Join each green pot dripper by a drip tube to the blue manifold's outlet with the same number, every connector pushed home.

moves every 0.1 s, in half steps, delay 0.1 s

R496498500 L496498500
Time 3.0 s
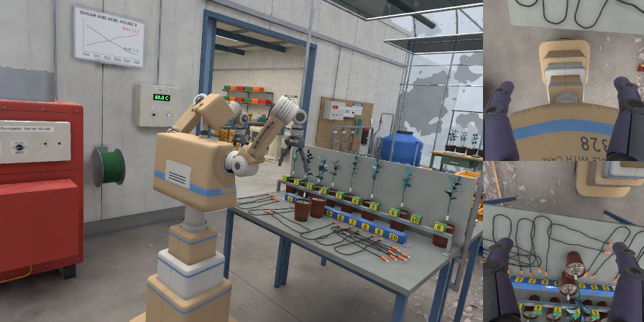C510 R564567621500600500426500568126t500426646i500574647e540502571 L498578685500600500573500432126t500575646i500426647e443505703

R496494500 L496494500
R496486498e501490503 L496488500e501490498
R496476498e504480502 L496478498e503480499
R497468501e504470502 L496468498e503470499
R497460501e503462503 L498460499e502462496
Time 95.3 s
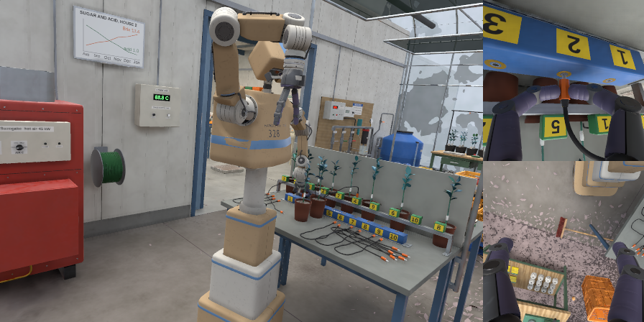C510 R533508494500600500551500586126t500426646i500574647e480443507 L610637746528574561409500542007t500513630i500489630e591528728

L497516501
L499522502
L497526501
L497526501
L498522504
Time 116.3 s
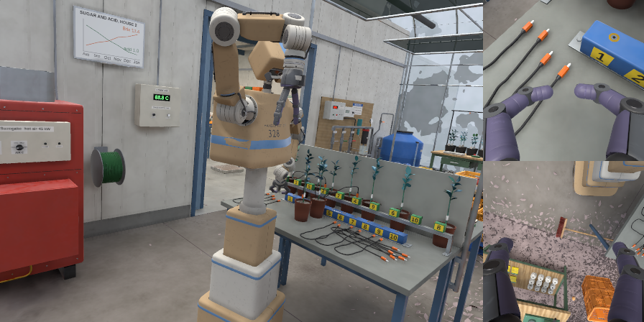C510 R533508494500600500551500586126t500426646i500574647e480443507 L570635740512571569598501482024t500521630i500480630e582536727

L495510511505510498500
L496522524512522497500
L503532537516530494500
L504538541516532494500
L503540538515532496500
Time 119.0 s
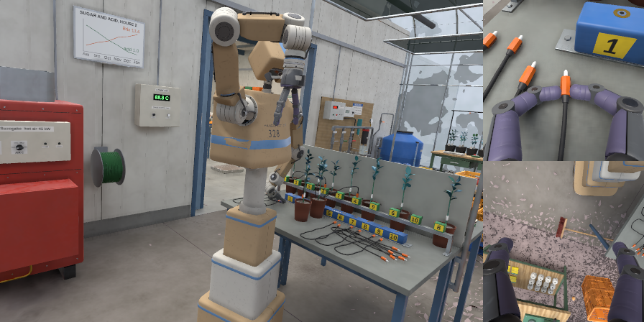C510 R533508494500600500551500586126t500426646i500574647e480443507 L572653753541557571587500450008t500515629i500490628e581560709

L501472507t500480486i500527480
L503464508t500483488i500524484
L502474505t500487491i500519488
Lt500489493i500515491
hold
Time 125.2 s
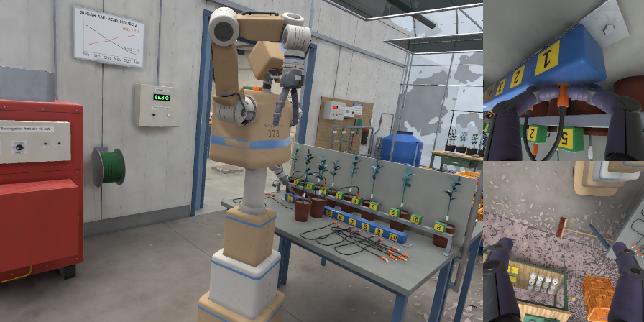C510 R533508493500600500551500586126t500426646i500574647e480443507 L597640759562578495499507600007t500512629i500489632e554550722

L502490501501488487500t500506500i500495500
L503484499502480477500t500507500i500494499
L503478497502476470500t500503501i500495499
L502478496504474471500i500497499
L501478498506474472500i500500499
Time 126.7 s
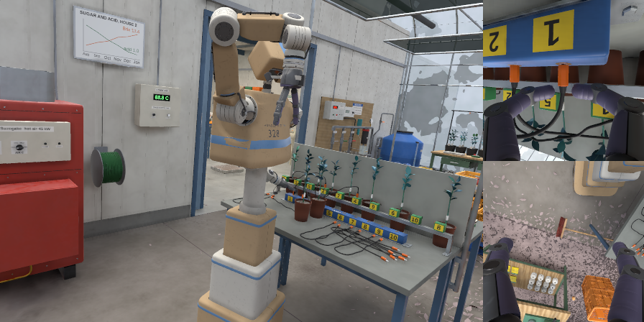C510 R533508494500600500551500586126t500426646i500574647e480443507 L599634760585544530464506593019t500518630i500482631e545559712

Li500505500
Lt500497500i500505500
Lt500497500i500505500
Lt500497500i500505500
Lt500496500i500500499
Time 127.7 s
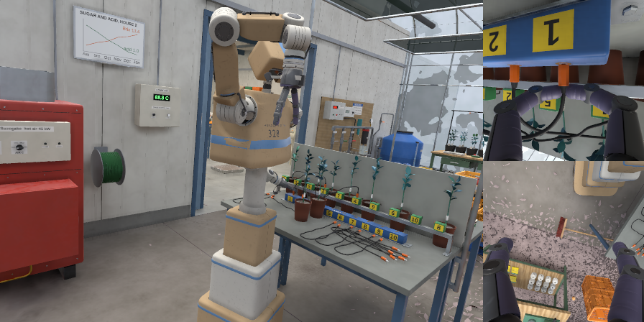C510 R533508494500600500551500586126t500426646i500574647e480443507 L599634760585544530464506593002t500510630i500492630e545559712

Lt500482486i500527479
Lt500480485i500529476
Lt500478482i500532472
L501498498
L505504498
L500512500e498532460
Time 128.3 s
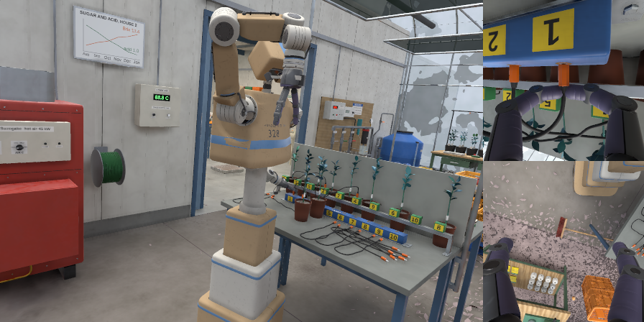C510 R533508494500600500551500586126t500426646i500574647e480443507 L599634760585544530464506593001t500509629i500492630e546559712

L489520500498498504500e496526465
L490522498499500502500e497512483
L496522498e500508489
L496524498e506514483
hold
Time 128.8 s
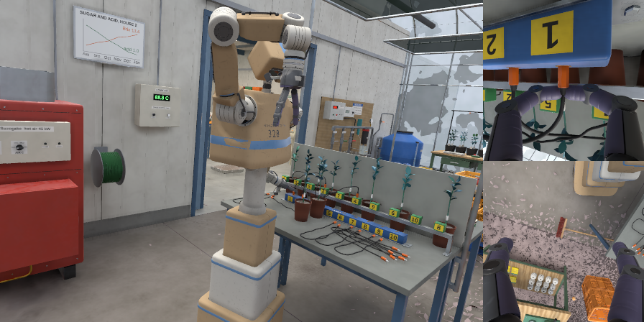C510 R533508492500600501552499586126t500426646i500574647e480443507 L599634760585543530465505593000t500508628i500491628e545562707

L495524498t500480485i500532475
hold
hold
L498506499t500480486i500532476e486480522
L498492499t500487492i500524485e477452551
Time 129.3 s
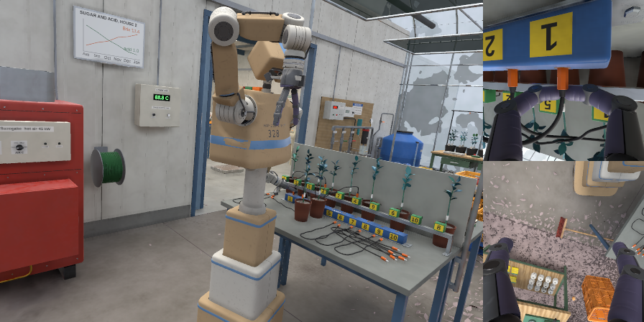C510 R533508493500600500551500586126t500426646i500574647e480443507 L600635761585543530464505593000t500508627i500491628e546563706

L488486497t500501499i500505497e478454545
L476482494t500511502i500490502
L462474487t500512501i500488501
L448468483499502502500t500511502i500487501
L439472484496516514500t500504501i500494501
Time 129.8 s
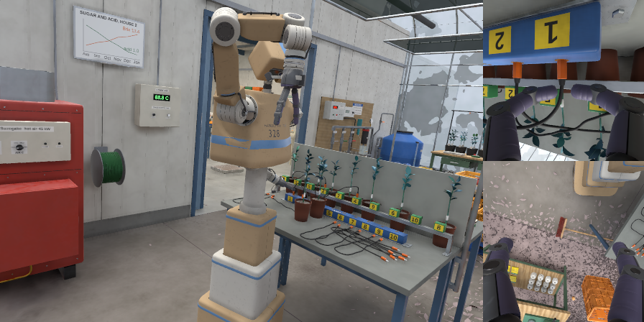C510 R533508494500600500551500586126t500426646i500574647e480443507 L594631759584545530464506593019t500519630i500483630e540552716

L433478488492530527500
L450496495491540540500i500501500
L472512505493546550500
L485518509498546554500
L489516506501546555500e600454541
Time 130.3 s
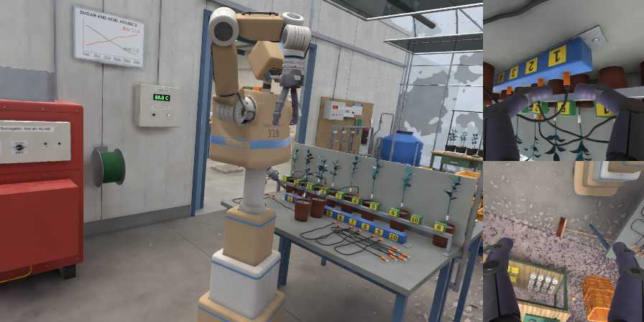C510 R532508494500600500551500586126t500426646i500574647e480443507 L580631757569572502493504600025t500521630i500479631e542537727

L491510500506544555500e622458531
L492502503510544557500e639454516
L488498501515542555500
L488492503521542555500
L484488502524542554500
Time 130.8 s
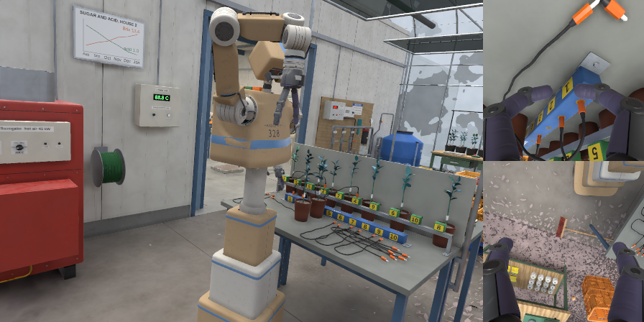C510 R533508494500600500551500586126t500426646i500574647e480443507 L576634757523597490531502595025t500521630i500480631e573524734

L481484498528542554500
L479486493531542549500
L476488489533544548500
L476494485535544544500
L481498483539548540500
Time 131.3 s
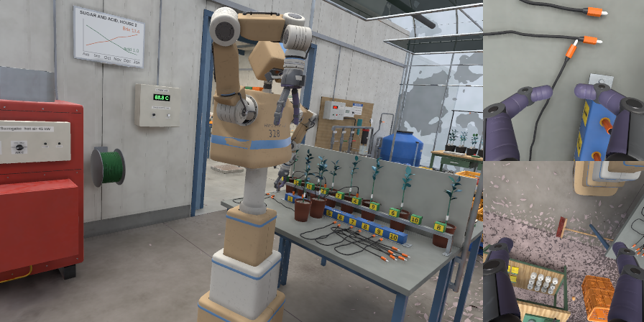C510 R533508494500600500551500586126t500426646i500574647e480443507 L569631757479596519565499576025t500521630i500480631e596512729

L489506486541552536500
L495514491542550530500
L501518494538542523500
L506518496530534516500
L503512497518520508500
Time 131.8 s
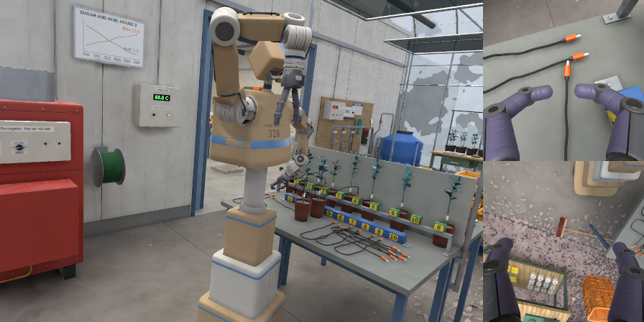C510 R533508494500600500551500586126t500426646i500574647e480443507 L567633757472575560591500542025t500521630i500480631e593525728

hold
hold
L499500497
L499494497
L498464499
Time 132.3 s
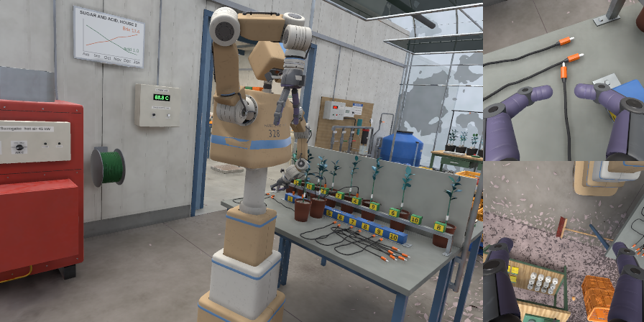C510 R533508494500600500551500586126t500426646i500574647e480443507 L568635757474570566593500537025t500521630i500480631e590532726

L498434499
L498420499
L498422499
L496450498
hold
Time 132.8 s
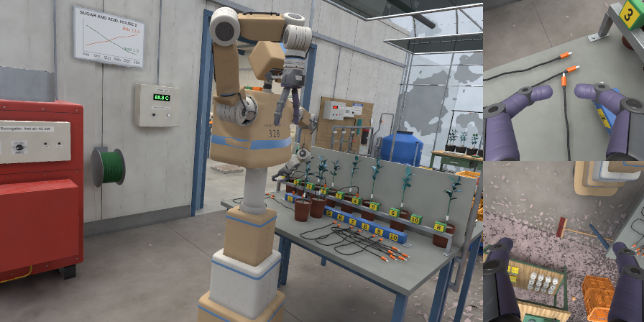C510 R533508494500600500551500586126t500426646i500574647e480443507 L568618756474571566593500537025t500521630i500480631e597518727

hold
hold
hold
L497508501
L494528504
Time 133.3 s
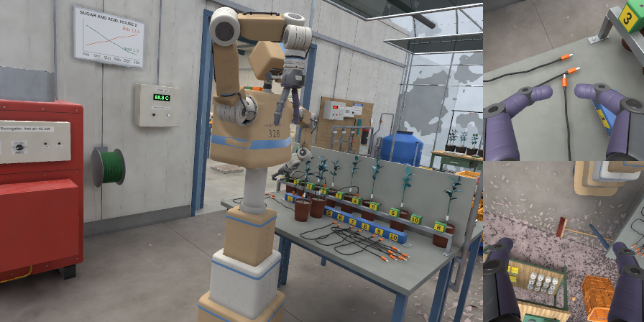C510 R533508494500600500551500586126t500426646i500574647e480443507 L568617756474570566593500537025t500521630i500480631e598516727

L494548504e489546495
L496556498500502500500e494552489
L502546495e496542489
L502522496e498520495
L498504499501502498500
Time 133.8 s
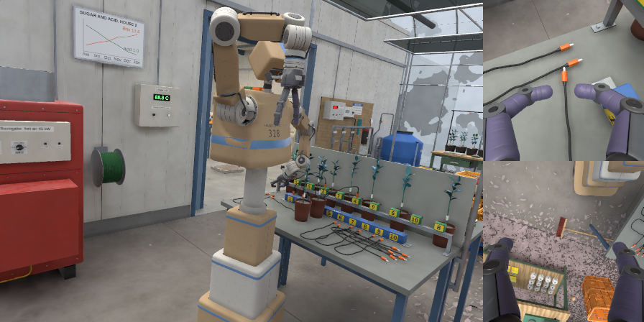C510 R533508494500600500551500586126t500426646i500574647e480443507 L568630757474570566593501536025t500521630i500480631e595527726

hold
hold
L492514512505498502500
L487534525511494505500
L483552534513492506500
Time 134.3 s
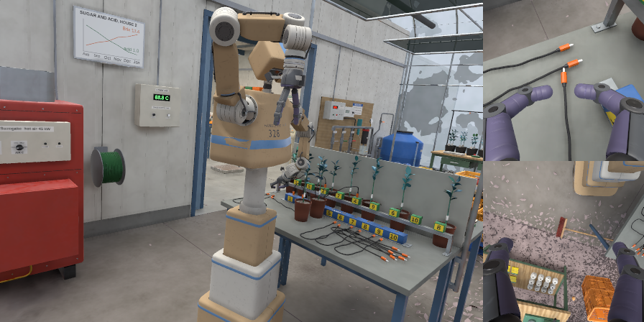C510 R533508494500600500551500586126t500426646i500574647e480443507 L567633758473568568593500537025t500521630i500480631e595530725

L483558534515492507500
L483558532515494507500
L484552526512494503500
L489542515
L494534508503500499500
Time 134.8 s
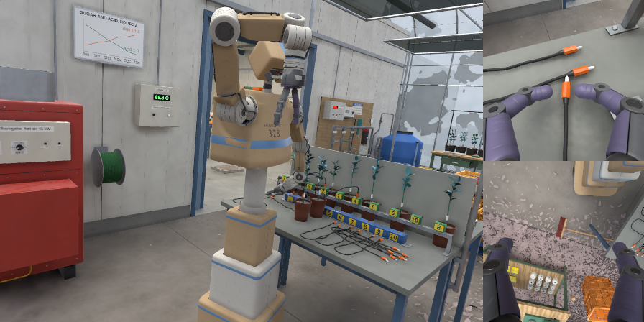C510 R533508494500600500551500586126t500426646i500574647e480443507 L563647767464558573590500544025t500521630i500480631e588550716

L498526504
L497516501
L498506499
hold
hold
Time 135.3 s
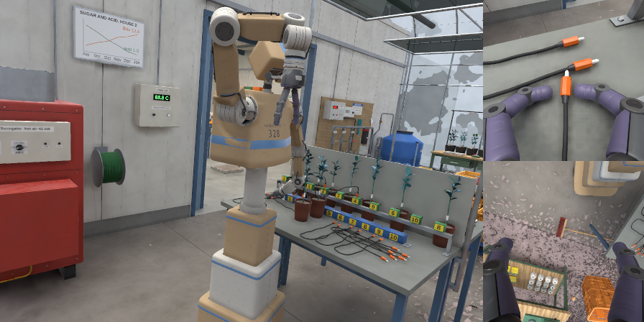C510 R533508494500600500551500586126t500426646i500574647e480443507 L562652768465558574590500543025t500521630i500480631e585557710

Lt500495500i500505500
hold
Li500505500
Lt500497500i500505500
Li500505500
Lt500497500i500505500
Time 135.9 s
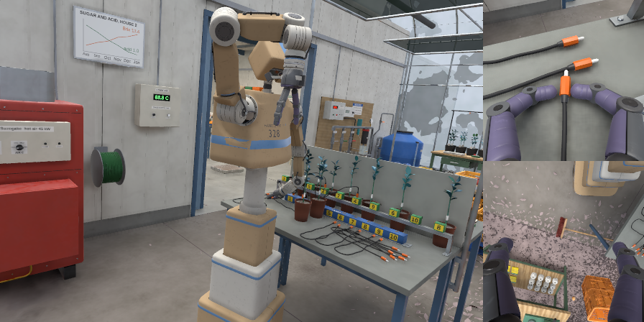C510 R533508494500600500551500586126t500426646i500574647e480443507 L563653768465558574590500543014t500516630i500485631e585557710

Lt500497500i500505500
Lt500497498i500506497
Lt500489492i500519487
Lt500481485i500528475
Lt500483488i500525480
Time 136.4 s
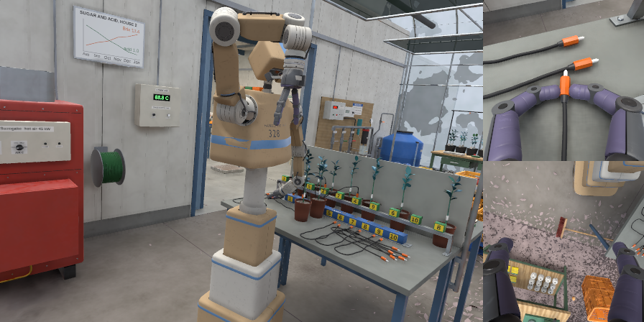C510 R533508494500600500551500586126t500426646i500574647e480443507 L563653768465558574590500543008t500514629i500490630e585557710

L497490501t500485491i500522485
L497482503t500489494i500518490
L495470506i500517490
L494464508
L495476506
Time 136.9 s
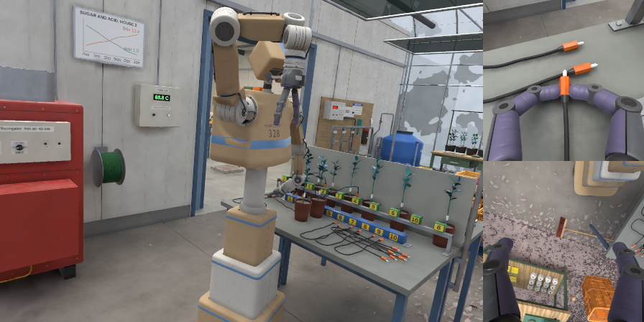C510 R533508494500600500551500586126t500426646i500574647e480443507 L562649768465558574590500543007t500514630i500490630e586553714

hold
hold
hold
L502476501492490494500
L504454500479480488500
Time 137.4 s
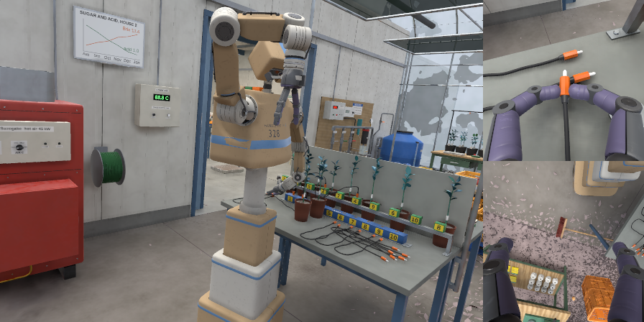C510 R533508494500600500551500586126t500426646i500574647e480443507 L562646769465559573590500544007t500514630i500490630e587551716

L512446499467470481500t500488492i500518488
L519446497459460473500t500486491i500521485
L528448497459454469500t500484489i500524482
L537446497461450465500t500482487i500527479
L544450495467448466500t500480485i500529475
